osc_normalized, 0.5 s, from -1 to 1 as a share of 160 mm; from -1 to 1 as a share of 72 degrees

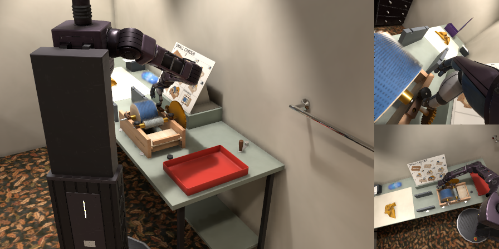R 532 -178 151, 7 6 -100, 76 64 9, 62, tips 13 0 104, 20 75 105, 6 75 105, -8 33 55, -18 33 50. Base. Camera -1276 -478 963, 88 7 -47, 8 -100 1

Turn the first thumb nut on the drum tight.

[-0.005, -0.007, -0.002, -0.001, -0.002, 0.000, -0.47, 0.001, -0.011, 0.000, 0.000, 0.009, 0.000, 0.000, 0.009, 0.000, 0.000, 0.000, 0.000, 0.000, 0.000, 0.000, 0.002, 0.001, 0.000]
